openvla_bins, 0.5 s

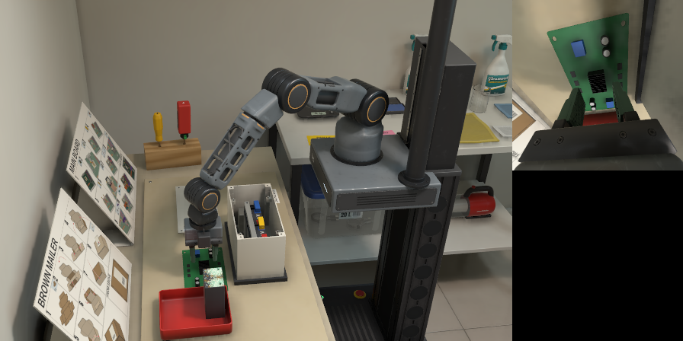R -139 222 1651, -2 86 52, 99 -5 13, 46. Base. Camera 1920, 2 -85 -52

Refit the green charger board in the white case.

128 147 140 128 128 128 125 128 128 128
